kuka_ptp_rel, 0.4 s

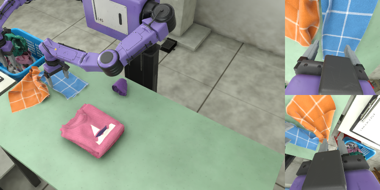R joints 57 73 121 103 -63 -111 29, 480 -384 942, 0 0 -100, 58 -82 0, 34. L joints 67 -14 86 71 -82 -102 19, 374 -186 841, 4 -1 -100, -98 17 -4, 86. Torso joints 781. Base. Camera 924 706 1835, -54 -36 -76, -55 84 0

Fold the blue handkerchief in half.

L: PTP_REL {A1 0.49, A2 -0.38, A3 -0.56, A4 -0.27, A5 0.65, A6 0.47, A7 6.58}
L: GRIP(79.9)
